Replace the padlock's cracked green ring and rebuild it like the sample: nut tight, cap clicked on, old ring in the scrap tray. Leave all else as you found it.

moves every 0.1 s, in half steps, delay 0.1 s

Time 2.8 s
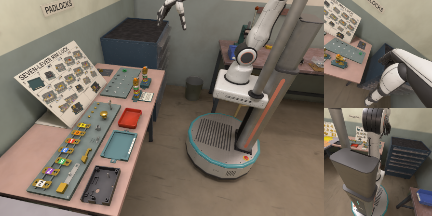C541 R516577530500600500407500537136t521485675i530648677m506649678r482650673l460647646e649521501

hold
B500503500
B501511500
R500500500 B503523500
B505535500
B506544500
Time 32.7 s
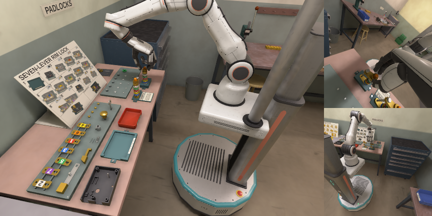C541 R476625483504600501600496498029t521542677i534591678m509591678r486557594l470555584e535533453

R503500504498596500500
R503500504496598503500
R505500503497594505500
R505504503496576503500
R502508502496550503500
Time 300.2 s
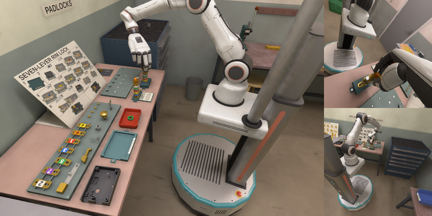C541 R476626484502600497546497411019t521546676i533587678m509586678r486561580l469559572e540532464

R502490498500478500500t500499500i500501500m500500499
R502490498500458502500m500501500
R502492500500436500500t499499500i500501500m500502500
R500496498502418498500t500498500i500502500m500503500
R499498496502406498500t500497500i500503500m500503500
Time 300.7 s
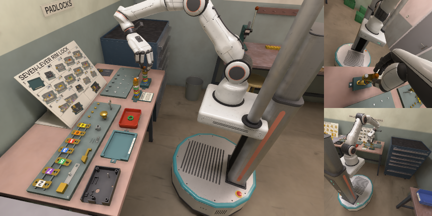C541 R476625484502600498582497443024t521544677i533589678m509589678r486561580l469559572e536534459

R501498496502404498500i500502500r500499502l500499502
R502498498502404498500r500497505l501497504
R502500498502402500500m500501500r500499504l502496506
R502498498504402499500r500498509l501498507
R504498497504402499500
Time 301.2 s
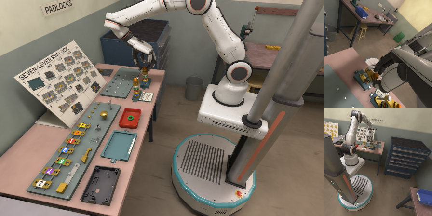C541 R475625483502600500595498530029t521541677i533591678m509592678r486558587l470555579e539528446

R504498499502402500500r500499507l500501504
R504496499502402500500r500500503l501500503
R504496499502402500500t501500500r500500502
R504498499502404502500
R504498499502404502500l500500501
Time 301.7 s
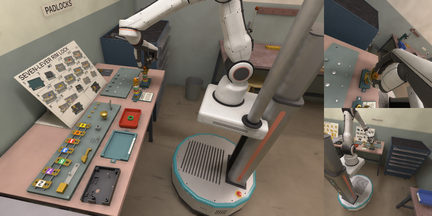C541 R476625483502600502533497595029t521541677i533591678m509592678r486557594l470556584e560515438

R504496499502404502500
R504496499500406502500
R506498499500408502500
R506500499501412504500
R504504501501428504500
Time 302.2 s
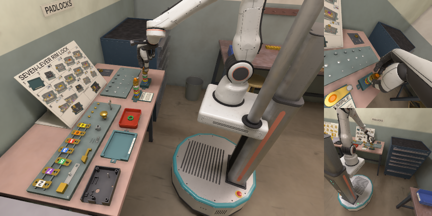C541 R476625483500600503447497585029t521541677i533591678m509592678r486557594l469556585e585509436

R504508501499450504500
R502506502498470502500
hold
hold
Rt500501500i500499500m500499500
